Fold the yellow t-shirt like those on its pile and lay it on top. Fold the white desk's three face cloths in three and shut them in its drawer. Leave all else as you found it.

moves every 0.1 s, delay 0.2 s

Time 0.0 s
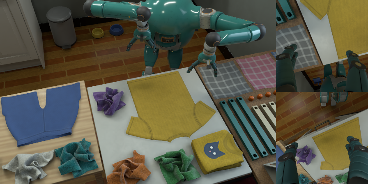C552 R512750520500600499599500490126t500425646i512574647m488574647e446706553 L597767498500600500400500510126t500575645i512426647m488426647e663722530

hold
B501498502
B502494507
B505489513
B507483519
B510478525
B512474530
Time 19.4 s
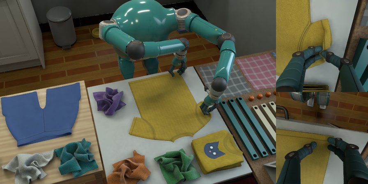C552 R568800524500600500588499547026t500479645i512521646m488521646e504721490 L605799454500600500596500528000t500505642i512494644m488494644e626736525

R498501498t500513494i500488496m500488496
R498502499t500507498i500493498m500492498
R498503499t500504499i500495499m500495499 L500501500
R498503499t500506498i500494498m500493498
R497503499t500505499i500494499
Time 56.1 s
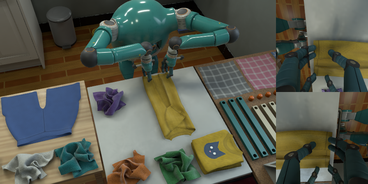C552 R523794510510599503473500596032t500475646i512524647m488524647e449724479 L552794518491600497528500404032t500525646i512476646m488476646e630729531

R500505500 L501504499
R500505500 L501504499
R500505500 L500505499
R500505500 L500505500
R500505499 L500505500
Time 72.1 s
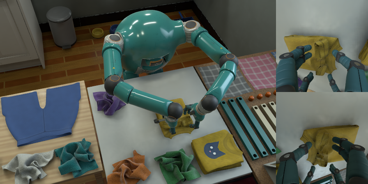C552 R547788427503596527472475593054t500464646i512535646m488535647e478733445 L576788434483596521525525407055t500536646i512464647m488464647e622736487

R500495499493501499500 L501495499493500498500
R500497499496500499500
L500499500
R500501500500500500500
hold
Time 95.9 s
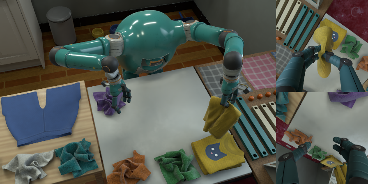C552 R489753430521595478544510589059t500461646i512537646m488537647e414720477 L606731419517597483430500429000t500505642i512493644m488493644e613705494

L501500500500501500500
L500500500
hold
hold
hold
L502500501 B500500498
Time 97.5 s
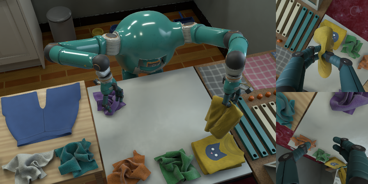C552 R477753432519595477551510585059t500461646i512537646m488537647e405720484 L608730419517597482428500431000t500505642i512493644m488493644e620705493

L527500515501496500500 B501495478
L527500516500496500500 B501495478
L528500516500495500500 B501495477
L529499516500495500500e521500518 B502495477
L528499516500496500500e520499518 B502495477
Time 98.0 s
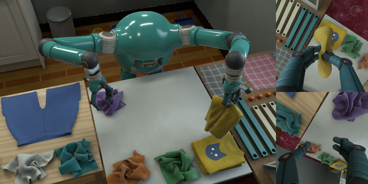C552 R465753435518595476557510581059t500461646i512537646m488537647e398720491 L608731419517597482428500431000t500505642i512493644m488493644e622706491

L528500516500496500500 B501495477
L528500516500495500500 B501495477
L528499516500495500500 B501495478
L526499514501496500500 B501495479
L524499513501496500500 B501495480
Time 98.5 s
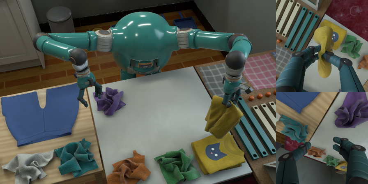C552 R449753439515595474565510575059t500461646i512537646m488537647e388720503 L608730419517597482428500431000t500505642i512493644m488493644e625708489

L523499513500496500500 B502495481
L521500512500497500500 B501496483
L519500510500497500500 B501497484
L517500510500497500500 B501497486
L514500508500498500500 B501497488
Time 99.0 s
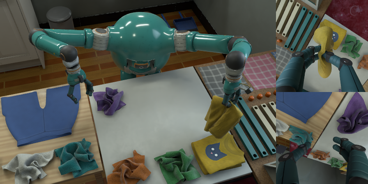C552 R439753443513595473570510571059t500461646i512537646m488537647e381720511 L607730419517597483428500431000t500505642i512493644m488493644e625710488

L511500506500498500500 B500498491
L508499505 B500499493
L507499504 B500499495
L504500502 B500499497
hold
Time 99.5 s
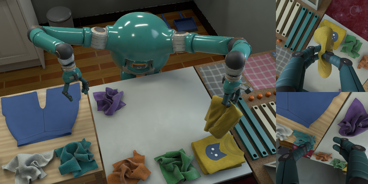C552 R434753446512595472572510568059t500461646i512537646m488537647e379720515 L607730419516597482428500431000t500505642i512493644m488493644e625711487

hold
hold
hold
hold
hold
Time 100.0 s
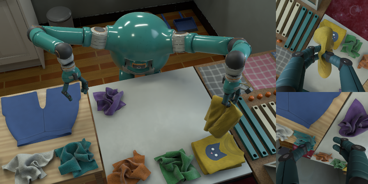C552 R433753446512595472572510568059t500461646i512537646m488537647e378720515 L607730419516597482427500431000t500505642i512493644m488493644e625711487

hold
hold
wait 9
R506501500t500499500i500502500m500502500 L502500499500501500500
R514501500500500499500t500490500i500510500m500510500 L503500498500502500500
R522502500499500498500t500482500i500519500m500518500 L505500497500502500500
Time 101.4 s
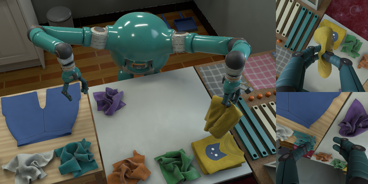C552 R434753446512595472572510568059t500461646i512537646m488538647e379720515 L607730419516597482427500432000t500505642i512493644m488493644e624711487

R529503500t500477500i500524500m500524500 L507500496500503500500
R536503501499500498500t500473499i500526500m500524500 L508500495500504500500
R540503500499500497500t500480499i500515500m500520499 L509500494500505500500
R541504500498499497500t500490499i500511499 L509499493500506500500
R542504500498499497500t500497500e515492478 L509499493499505500500
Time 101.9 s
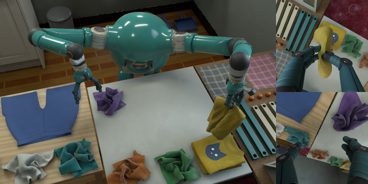C552 R449755446515594471573509568118t500431646i512567647m488566647e382719509 L610731417515597482423500436000t500505642i512493644m488493644e625711487

R542504500499500497500m500501500 L509500493499505500500
R542503500499500497500 L510500494500505500500
R541503500498499497500 L510500493500505500500
R541504500498499497500 L509500493500505499500
R542504501499500497500e524493476 L509500494500505499500
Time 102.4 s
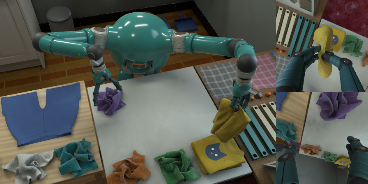C552 R472757447521593469573507568126t500425646i512574646m488574646e391715495 L616730413513597480417500444000t500505642i512493644m488493644e624712486

R541503500499500497500e526493477 L510500494500505500500
R541503500498499497500e528494478 L510500493500505500500
R542504500498499497500e529495479 L509500493500505500500
R542504500498500497500 L509500494499505500500
R541504500499500497500 L510500494499505500500
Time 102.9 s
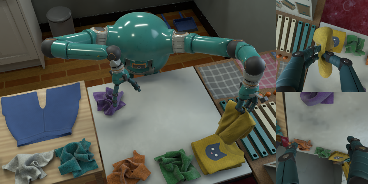C552 R498759448526590466572505569126t500425646i512574646m488574646e409711480 L622731409511597479412500453000t500505642i512493644m488493644e623712485

R541503500499499497500 L510499493500505500500
R542503500498499497500 L509499493500505500500
R541504500498500497500e534496487 L509500494500505500500
R542504500498500497500e535496489 L510500494500505500500
R542503500498500497500e536498490 L509500493500505499500
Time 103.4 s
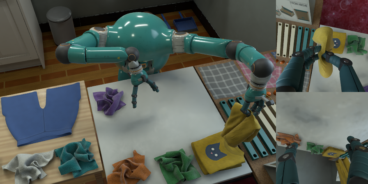C552 R521761449531588464572503569126t500425646i512574646m488574646e428710471 L627730406509597478408500461000t500505642i512493644m488493644e621712483

R540504500499500497500e535501491 L509500493500505499500
R537503500499499497500e532502493 L508500494500505500500
R532503500498499497500e527503495 L507500495500504500500
R524502500e520502497 L505500496499503500500
R517501500e514500499 L504499497499502500500
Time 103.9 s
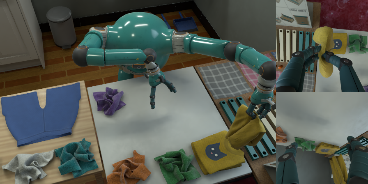C552 R541763450535586463572501570126t500425646i512574646m488574646e444710468 L631731403507597477405500469000t500505642i512493644m488493644e619711480

R508500501500500499500 L502499499500501500500
R502500501
R500500500
hold
hold
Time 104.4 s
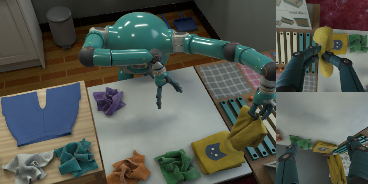C552 R547763450537585462572500570126t500425646i512574646m488574646e451710467 L633730402507597476404500472000t500505642i512493644m488493644e617711479

hold
hold
hold
hold
hold
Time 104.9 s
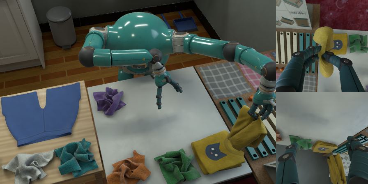C552 R547763450537585462572500570126t500425646i512574646m488574646e451711467 L633730402507597476404500472000t500505642i512493644m488493644e617711479

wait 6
L503503501
L506506502501500499500
R500500500 L508510502
L508513502500500498500
L506516502500500498500
L502517502501500497500
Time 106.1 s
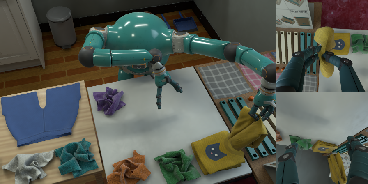C552 R547763450537585462572500570126t500425646i512574646m488574646e450711467 L635734403508597477404501472000t500505642i512493644m488493644e619712480

L496518500502500496500
L490519497502500495500
L486515496501500495500
L484512496501500494500
L482509496501500494500
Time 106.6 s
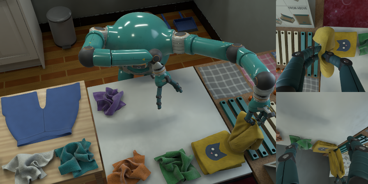C552 R547763450537585462572500570126t500425646i512574646m488574646e450711467 L634743402516597480405509472000t500505642i512493644m488493644e624717482

L480507495502500494500
L479506495502500495500
L478506495502500495500e489496492
L479507495502500494500
L479507495501501493500
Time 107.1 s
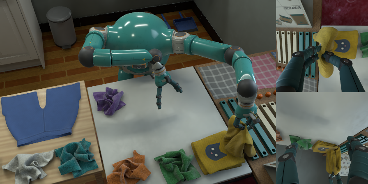C552 R547763450537585462572500570126t500425646i512574646m488574646e450711467 L622748399527595483406522472000t500505642i512493644m488493644e620717478

L481508495501500493500
L481509495502500493500
L481509495502500493500
L481510496502500493500
L483509496502500494500
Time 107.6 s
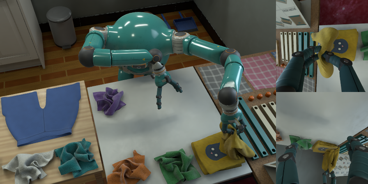C552 R547763450537585462572500570126t500425646i512574646m488574646e450711467 L612753396539591487410535474000t500505642i512493644m488493644e613717472

L486508496501500495500
L490506497501500496500
L493505499501500497500
L496502500
hold
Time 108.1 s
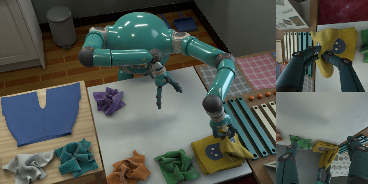C552 R547763450537585462572500570126t500425646i512574646m488574646e450711467 L605756394547587489414543475000t500505642i512493644m488493644e607718468

hold
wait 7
L498502499500500499500
L495504498
L492506498501500498500
L490508498501501497500
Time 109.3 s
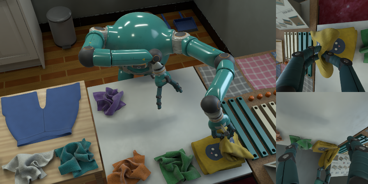C552 R547763450537585462572500570126t500425646i512574646m488574646e450711467 L604757394548587489414545474000t500505642i512493644m488493644e606718467

L488510497501501496500
L487512496501500496500
L488513496501500496500
L488513497501500496500
L488513497501500496500
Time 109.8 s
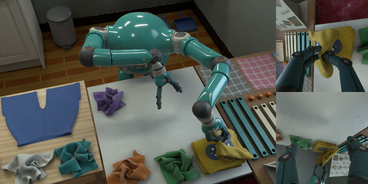C552 R547763450537585462572500570126t500425646i512574646m488574646e450711467 L598762392554584491417550476000t500505642i512493644m488493644e600721463

L489514497501500497500
L490515498500500497500
L490515498500500497500
L490515498501501496500
L491516498501500496500
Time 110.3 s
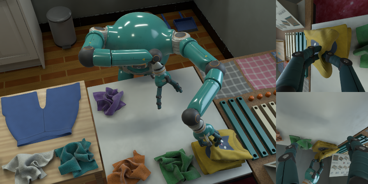C552 R547763450537585462572500570126t500425646i512574646m488574646e450711467 L593770390559580492421556476000t500505642i512493644m488493644e594724459

L491516498501500497500m500519491
L492516498501500497500
L494516498
L494517498500500498500i500518491
L496515499500500498500
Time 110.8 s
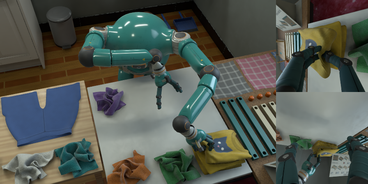C552 R547763450537585462572500570126t500425646i512574646m488574646e450711467 L588779389564576494424562478000t500505642i512493644m488493645e588729456

L496513499501500498500
L497510499
L498508500
hold
L499501500
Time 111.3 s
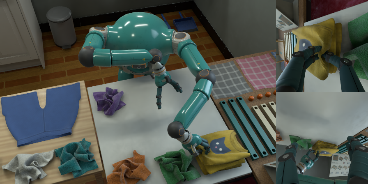C552 R547763450537585462572500570126t500425646i512574646m488574646e450711467 L586786388566575494426564478000t500505642i512493644m488493645e586733455

hold
hold
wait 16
L499498500500500501500
L498496500499500502500t500484490i500513493m500514493
L498495499499500503500t500498498i500501498m500502498
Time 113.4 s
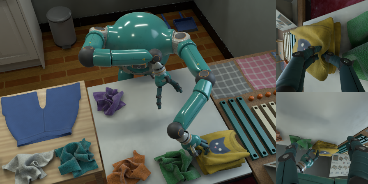C552 R547763450537585462572500570126t500425646i512574646m488574646e450711467 L586786388566575494426564478000t500505642i512493644m488493645e586733455

L499495499499500503500t500508502i500494501m500494501
L499494500499500504500t500520503i500483502m500483502
L498494500499500504500t500531503i500472502m500472502
L499494499499500504500t500523502i500479501m500478501
L499495499499500504500t500511500i500489500m500489500
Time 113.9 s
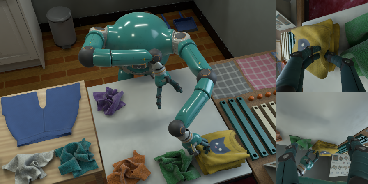C552 R547763450537585462572500570126t500425646i512574646m488574646e450711467 L585784388562578493423559477010t500513644i512486645m488487645e587731455

L499495500499500504500t500502500i500498500
L499494500499500504500t500499500
L499494500499500504500
L499494500499500504500
L499495500499500504500
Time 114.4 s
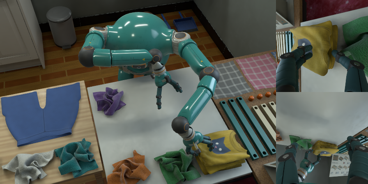C552 R547763450537585462572500570126t500425646i512574646m488574646e450711467 L584780388555583491418552476050t500534645i512467646m488467647e591729457

L499495500499500504500
L499495499499500504500
L499495499499500504500
L500497500
hold
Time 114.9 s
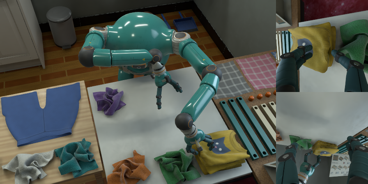C552 R547763450537585462572500570126t500425646i512574646m488574646e450711467 L583778388550586489415546475050t500534645i512467646m488467647e593728458

hold
L501496501500500501500t500504500i500496500m500496500
L502493502500500502500t500513500i500487500m500488500
L502489503499500504500t500514500i500486500m500486500
L503485503499500505500
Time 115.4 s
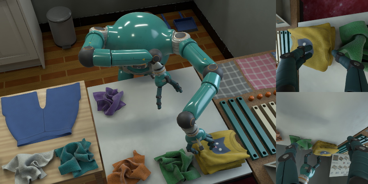C552 R547763450537585462572500570126t500425646i512574646m488574646e450711467 L583776388547588488413543475054t500536645i512465647m488465647e594727458

L505482504498500506500t500505500i500495500
L505481505498500507500
L505479505498500508500
L505479505499500508500
L504482505499500507500
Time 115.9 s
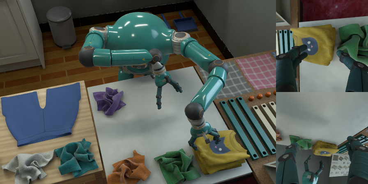C552 R547763450537585462572500570126t500425646i512574646m488574646e450711467 L585767390537592485409532474079t500549646i512453647m488452647e600723462

L504484504499499505500e508491508
L503488502499499504500
L502492501499500503500
L501496501
hold
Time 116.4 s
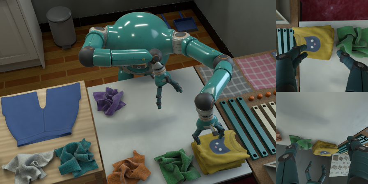C552 R547763450537585462572500570126t500425646i512574646m488574646e450710467 L587759392527595483406522472079t500549646i512453647m488452647e605719466

L500500500
hold
L501501500
L504502499500501501500
L508503498500501502500
L512506497499502503500
L516509496498503504500
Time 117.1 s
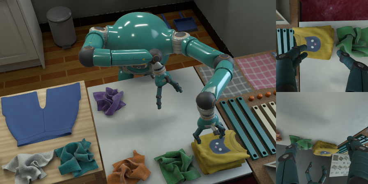C552 R547763450537585462572500570126t500425646i512574646m488574646e450710467 L588758392525595482406520473079t500549646i512453647m488452647e607719467

L519512496498503505500
L520514495498504506500
L519515494498504506500
L518515494498504506500
L517517495498504506500
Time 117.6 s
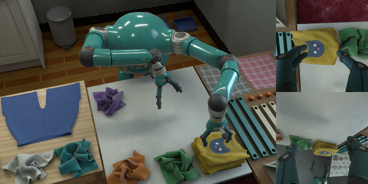C552 R547763450537585462572500570126t500425646i512574646m488574646e450710467 L596764390517596478403512478079t500549646i512453647m488452647e614723470

L516518495498504506500
L515518495498503505500
L513518495499502503500
L510518495
L508517495
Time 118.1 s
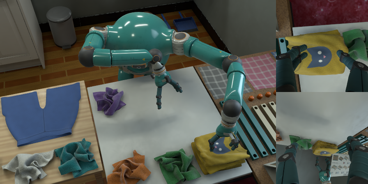C552 R547763450537585462572500570126t500425646i512574646m488574646e450710467 L605773387505596474401501484079t500549646i512453647m488452647e620728474

L505513496
L503509498
L502505499
L501502500
hold
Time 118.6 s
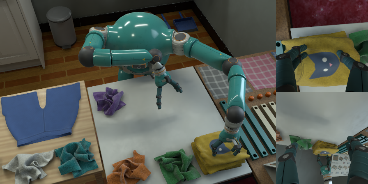C552 R547763450537585462572500570126t500425646i512574646m488574646e450710467 L610781385504596473401500485079t500549646i512453647m488452647e621732474

hold
hold
L500502500
L500505500
L500506500
L500505500
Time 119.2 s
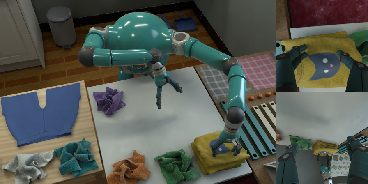C552 R547763450537585462572500570126t500425646i512574646m488574646e450710467 L610782385504596473401500485079t500549646i512453647m488452647e621732474

L500505500
L500506500
L500507500
L500506500
L500506500
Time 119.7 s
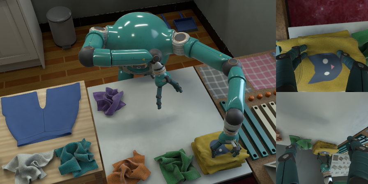C552 R547763450537585462572500570126t500425646i512574646m488574646e450710467 L610785385504596473401500485079t500549646i512453647m488452647e621733474

L500507500
L500508500
L500500500
hold
hold
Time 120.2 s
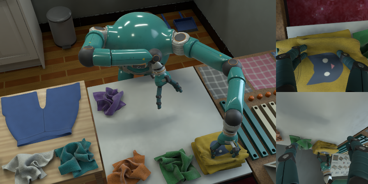C552 R547763450537585462572500570126t500425646i512574646m488574646e450710467 L609786385505596473401501485079t500549646i512453647m488452646e622734474

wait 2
Lt500501500
L501500500
L501496500500500501500
L500490501
L499483501
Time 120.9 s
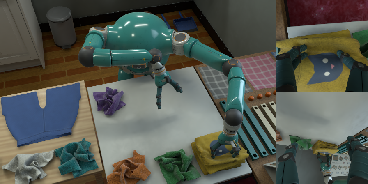C552 R547763450537585462572500570126t500425646i512574646m488574646e450711467 L610785385504596473401500485080t500549646i512453647m488452646e622733474

L497478501
L496476502500499499500
L494476503
L490477504501497498500
L486478505501496497500
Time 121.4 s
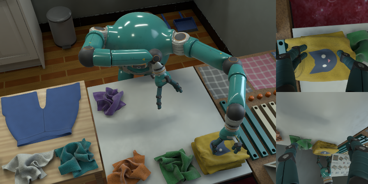C552 R547763450537585462572500570126t500425646i512574646m488574646e450710467 L608775386504596473401500484080t500550646i512453647m488452647e621730474

L482479505501496497500
L479481507502496497500
L475483508502496497500
L472485508502496497500
L472488508502497498500
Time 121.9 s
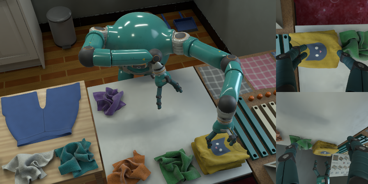C552 R547763450537585462572500570126t500425646i512574646m488574646e450710467 L598763390512596476403506477080t500550646i512453647m488452647e616724471

L475491507501497498500
L480494506501498498500
L486496505501499499500
L493498502
hold
